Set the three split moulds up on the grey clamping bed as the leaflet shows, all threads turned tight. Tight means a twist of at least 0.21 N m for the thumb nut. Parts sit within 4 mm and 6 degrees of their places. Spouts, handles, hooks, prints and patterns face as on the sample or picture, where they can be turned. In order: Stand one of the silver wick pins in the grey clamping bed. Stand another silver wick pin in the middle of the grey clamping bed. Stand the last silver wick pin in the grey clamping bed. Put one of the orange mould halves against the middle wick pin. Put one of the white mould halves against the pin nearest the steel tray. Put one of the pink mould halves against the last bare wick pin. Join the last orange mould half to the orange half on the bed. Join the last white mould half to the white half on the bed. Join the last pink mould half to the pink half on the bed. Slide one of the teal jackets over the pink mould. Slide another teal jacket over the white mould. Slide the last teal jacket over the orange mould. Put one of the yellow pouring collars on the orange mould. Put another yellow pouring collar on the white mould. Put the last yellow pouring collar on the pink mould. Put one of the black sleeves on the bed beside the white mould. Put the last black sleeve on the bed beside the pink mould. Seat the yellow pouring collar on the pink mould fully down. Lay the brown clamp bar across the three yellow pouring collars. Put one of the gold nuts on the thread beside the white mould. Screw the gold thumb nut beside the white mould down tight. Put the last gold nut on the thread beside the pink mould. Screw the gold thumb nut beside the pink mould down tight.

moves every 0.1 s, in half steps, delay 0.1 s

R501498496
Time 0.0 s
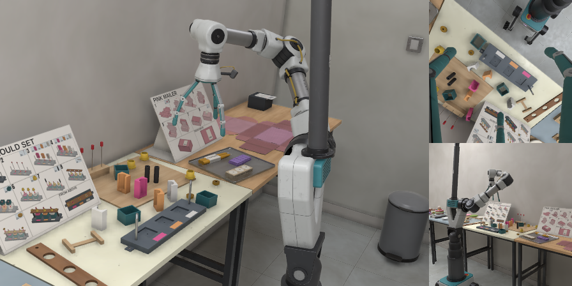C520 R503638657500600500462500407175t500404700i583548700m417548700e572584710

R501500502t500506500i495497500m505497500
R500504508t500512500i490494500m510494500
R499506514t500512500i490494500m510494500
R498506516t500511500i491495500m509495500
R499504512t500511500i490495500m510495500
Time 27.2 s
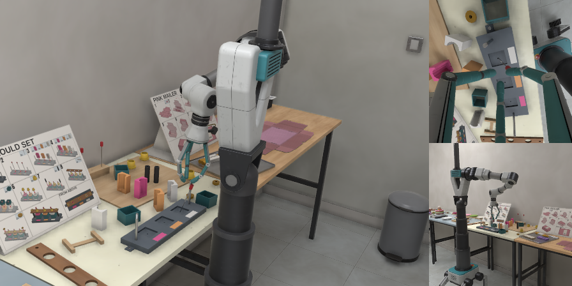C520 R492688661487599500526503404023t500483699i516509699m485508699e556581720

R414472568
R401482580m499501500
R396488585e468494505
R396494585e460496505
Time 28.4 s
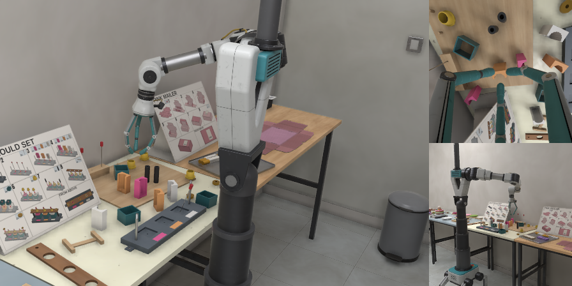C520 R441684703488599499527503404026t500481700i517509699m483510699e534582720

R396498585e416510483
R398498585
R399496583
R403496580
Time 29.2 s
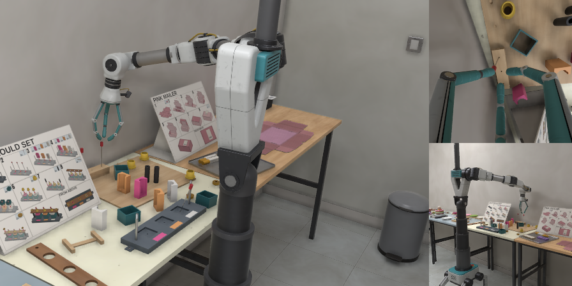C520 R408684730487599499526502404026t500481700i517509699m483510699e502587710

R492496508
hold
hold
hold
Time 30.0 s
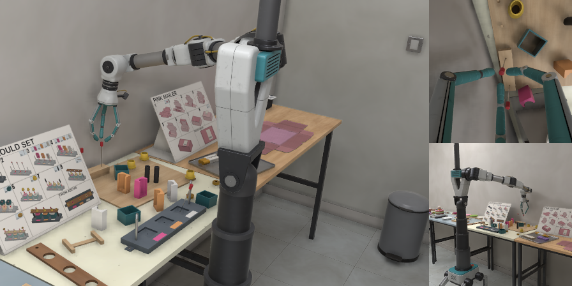C520 R405687732486599500526504404026t500481700i517509699m483510699e498589708

R503520497500500500500
hold
hold
hold
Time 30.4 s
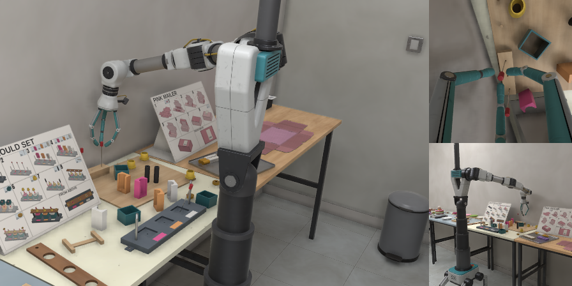C520 R405691732486599500527504404026t500481700i517509699m483510699e498592707

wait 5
Rt500505500i496498500m504497500
Rm508495500
R501498496t500505500i496498500m504498500
Rt500505500i496498500m504498500
Rt500501500i499500500m501500500
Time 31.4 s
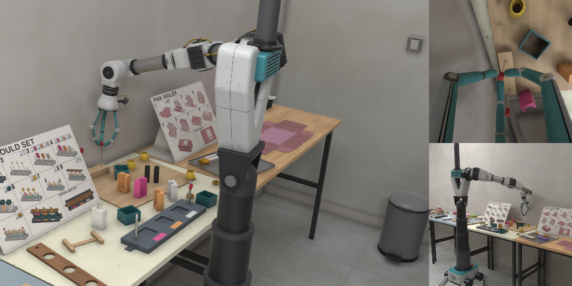C520 R405691733486599500527504404015t500486700i512507699m489507699e498592707

Rt500505498i494496498m507496498
Rt500502500i498499500m501499500
Rt500504499i495497499m504498499
Rt500509497i489494496m510494496
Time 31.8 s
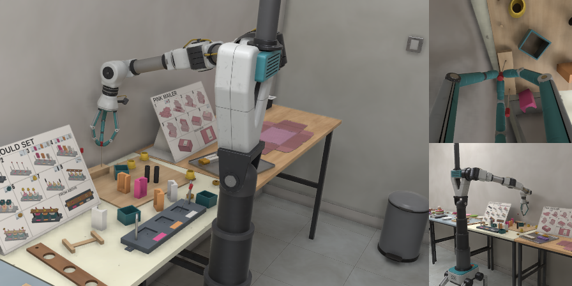C520 R405692732486599500527504404010t500489699i510506699m491506699e498592706

R503492497t500513495i484490493m516490493
R503474497t500512496i486491494m514491494
R502454499t500511496i486492494m514492494
R503436497
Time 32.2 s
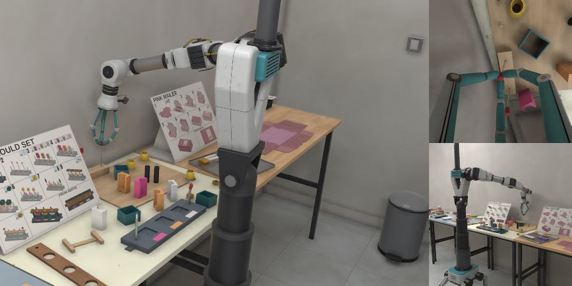C520 R405690732486599500527504404007t500491699i509505699m492505699e498592707

R509430490t500510496m513492494
R521436470
R537448447500498500500
R551464413500496500500t500511496i485491493m515491493
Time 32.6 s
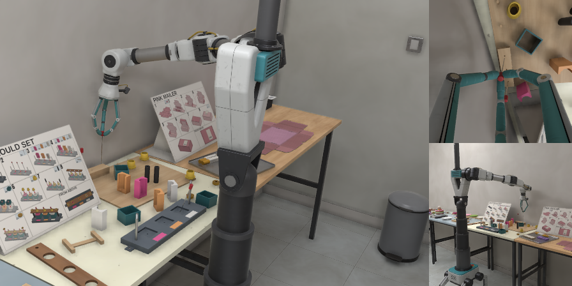C520 R407679730486599501527504404007t500491698i509506699m492505699e502586710

R557478388500494498500i484491493
R555490371499492498500
R548498363499492498500
R545502360499492498500
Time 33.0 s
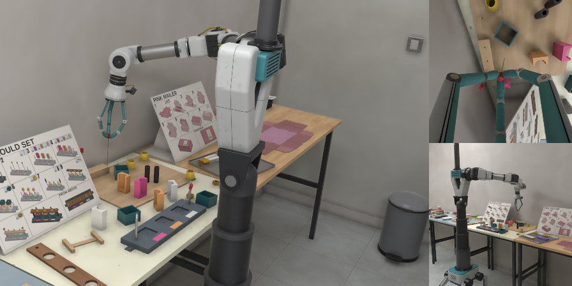C520 R416676712486599500530505405007t500491698i509506699m492505699e512582715

R547504361499492498500e515494506
R550504364499492498500
R555504367498490500500
R567506372499490498500
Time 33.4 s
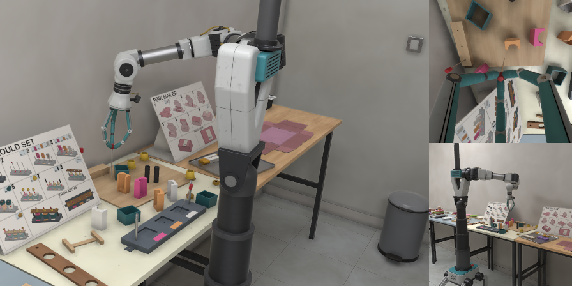C520 R424677689486599500534505406007t500491698i509506699m492505699e515581716

R577506378499490498500
R591506390499490498500
R603506401500490500500
R614506414500490500500e547500511
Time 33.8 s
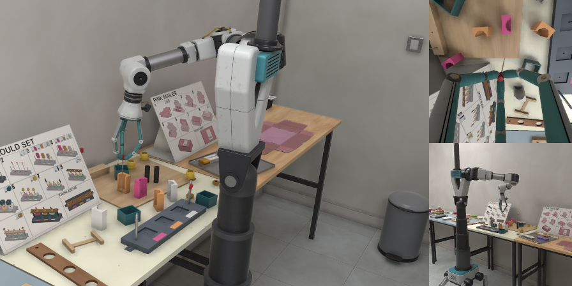C520 R438678669487599499540504408007t500491698i509506699m492505699e517582717

R621504421500492498500e549498511
R624506426499492498500e551500510
R625506430499492498500e552504508
R627508431499492498500e550506507
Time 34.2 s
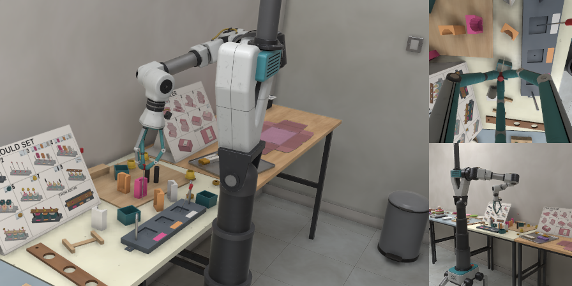C520 R458680655487599498545504411007t500491698i509506699m492505699e524582719

R623506428499492498500e540508505
R614512424500492498500
R600516423
R575520435500496500500
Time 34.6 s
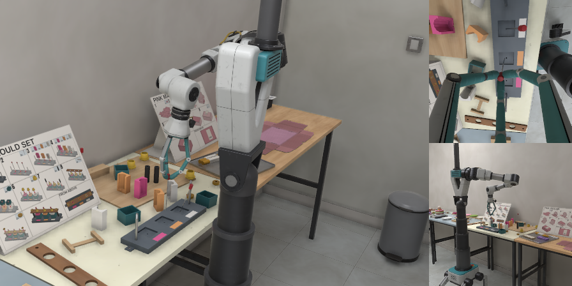C520 R479682644487599497549504413007t500491698i509506699m492505699e530584719

R548522452
R525516473499498498500
hold
hold
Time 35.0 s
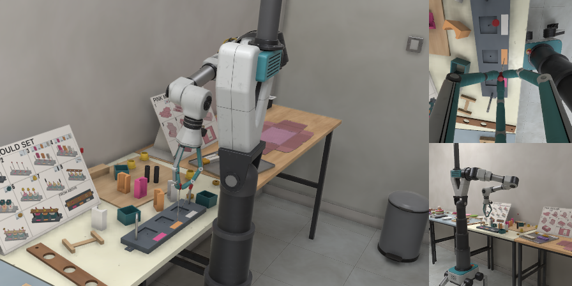C520 R488685636488599497550503413007t500491698i509506699m492505699e528589718

hold
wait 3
R500500498
hold
R500500498502500500500
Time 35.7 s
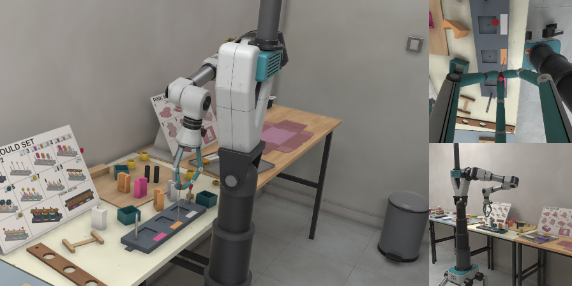C520 R488685636488599496550503414007t500491698i509506699m492505699e528590718

hold
hold
hold
R485498505
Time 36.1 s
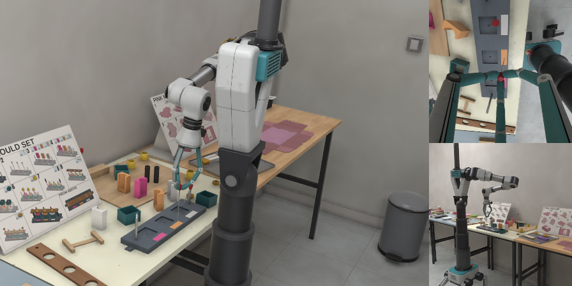C520 R487686636488599497550503414007t500491698i509506699m492505699e527590718

R466498515
R447500525e504480507
R442502528e503480507
R454508522
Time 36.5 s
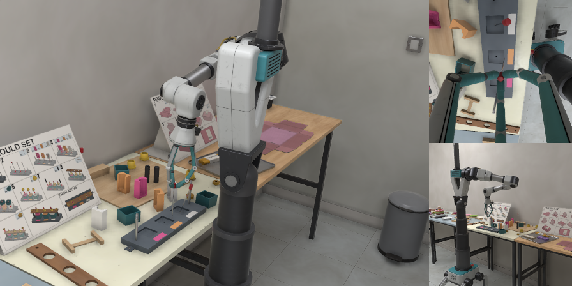C520 R481686639488599497550503414007t500491698i509506699m492505699e527589718

R471516512500500502500
R489522504
R498522500
R500520498
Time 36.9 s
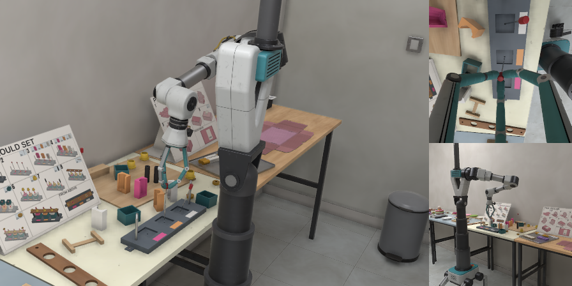C520 R476689642488599497550503414007t500491698i509506699m492505699e526588718

R501518496i483492493m516491493
R503516495
R508514492
R515510487
